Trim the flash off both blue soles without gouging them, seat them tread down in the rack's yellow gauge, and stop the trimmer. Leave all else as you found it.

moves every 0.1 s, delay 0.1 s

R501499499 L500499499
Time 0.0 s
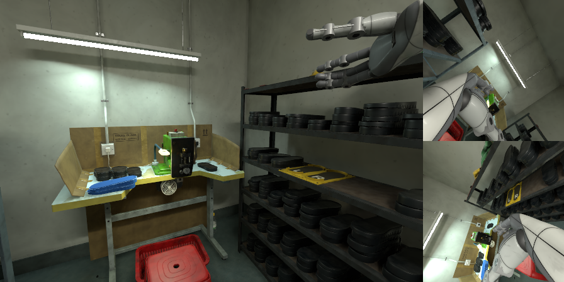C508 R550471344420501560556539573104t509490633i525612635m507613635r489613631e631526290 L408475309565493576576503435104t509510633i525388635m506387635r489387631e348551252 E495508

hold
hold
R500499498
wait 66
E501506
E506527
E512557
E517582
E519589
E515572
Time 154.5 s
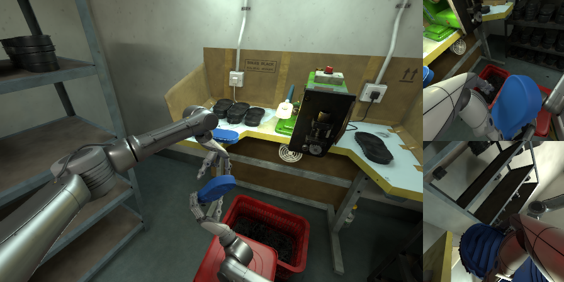C532 R495648380492460591412460475104t509489632i526611635m507608635r489607632e573641276 L501621383482589458417463458104t509510633i525388635m507387636r489456571e430571329 E500532

R545479513498497527500t502551502 L491492508500502500500
R547479513498498529500t502551502e503495509 L492494505500502499500
R549481513498498530500t502551502 L492495503499502499500
R550482513498498530500t502551502 L492496502499502500500
R551484513498499530500t502551502 L494497501
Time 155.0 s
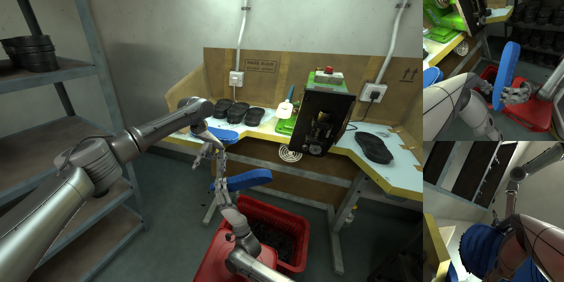C532 R517639387505464593442423474104t509488632i526611635m507608635r489607632e576639279 L497617388482589458416464460104t509510633i525388635m507387636r489456571e433567330 E500532

R551486512498500530500t502551502 L495497500500502500500
R552488511499500530500t502551502e501498504 L495497500500502500500
R553491511499500530500t502551502e503497504 L496498499499502500500
R554493511499500530500t502551502r501493501e503498503 L498499498499502501500
R555496510499500530500t502551502e502499501 L499499497
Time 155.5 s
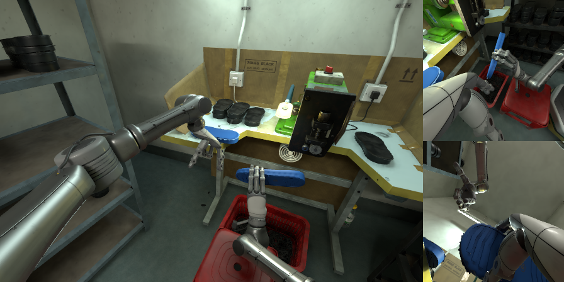C532 R545633393520474595490403476104t509488632i525611635m507608635r489607632e578638280 L494616389480588457414463464104t509510633i525388635m507387636r489456571e434566330 E500532

R555498508500501530500t502551502e502499501 L499499496500501500500
R554500507500501530500t502551502e503499501 L499499496500501500500
R553503506501501530500t502551502e504499500 L500500496
R553505504502501530500t502551502i498478504e504500500 L501500495
R551506503502501530500t502551502e505500499 L501500494e501499500
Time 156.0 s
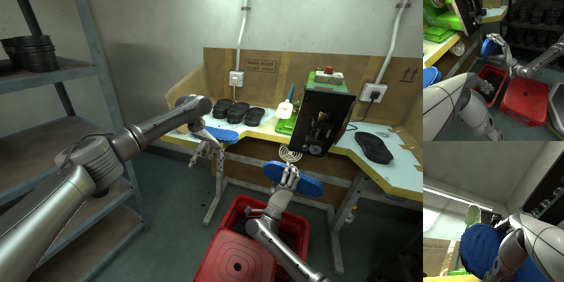C532 R573634398529488595541412476104t509488632i525611635m507608635r489606632e580638279 L494616388479588457414462466104t509510633i525388635m507387636r489456571e434566330 E500532

R549506502503501529500t502551502e505499498 L501500494500499500500e499498500
R546506500504501529500t502551502e506500497 L501499494500498500500
R543507497504500529500t502551502e507501495 L500499495501498500500
R541507496505500530500t502551502e508501493 L498498496501497500500
R535502499505500526500t502551502 L497497496502496500500
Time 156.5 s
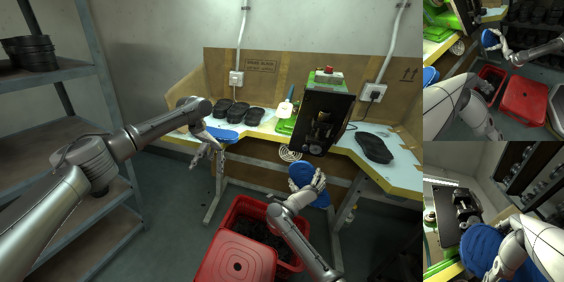C532 R598638399533499594580447472104t509488632i525611635m507608635r489607632e584638276 L495617386479588457415462464104t509510633i525388635m507387636r489456571e430566330 E500532

R526495508504500518500t502551502 L497497496502496500500
R517491514502499510500t502551502 L496497498501497499500
R509490515501500505500t502551502 L497497499501497499500
R504492511t502551502
Rt502551502 L499498498
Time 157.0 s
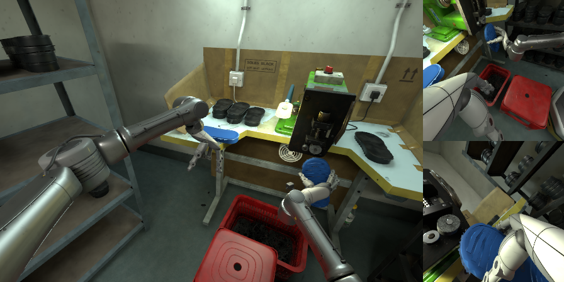C532 R611637404532503595592475470104t509489632i525611635m507608635r489607632e587636279 L494616385482589458417464458104t509510633i525388635m507387636r489456571e425567329 E500532

Rt502551502
Rt502551502
Rt502551502
Rt502551502i498478504 L499499499
Rt502551502
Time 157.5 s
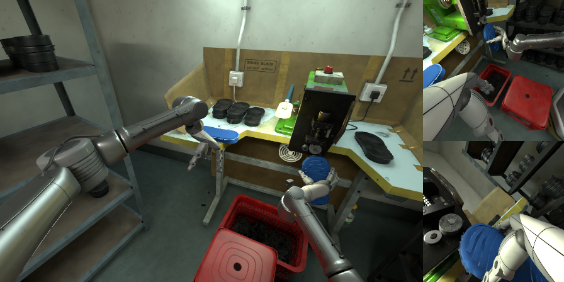C532 R611637405532503595592475469104t509489632i525611635m507608635r489607632e586635280 L494616385482589458417464457104t509510633i525388635m507387636r489456571e425567329 E500532

Rt502551502r500493501
Rt502551502
Rt502551502 L498499499
Rt502551502
Rt502551502
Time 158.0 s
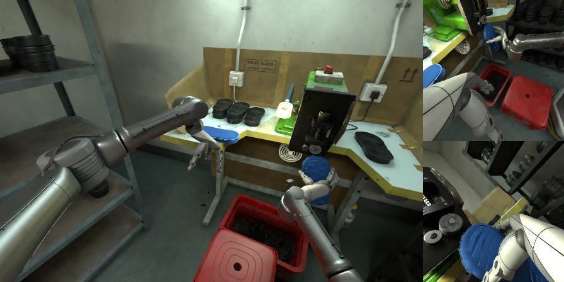C532 R611637405532503595592475469104t509489632i525611635m506608635r489607632e586635280 L493616385482589458417464457104t509510633i525388635m507387636r489456571e425567329 E500532

Rt502551502
Rt502551502
Rt501551502
Rt501551502
Rt501551502i498479504
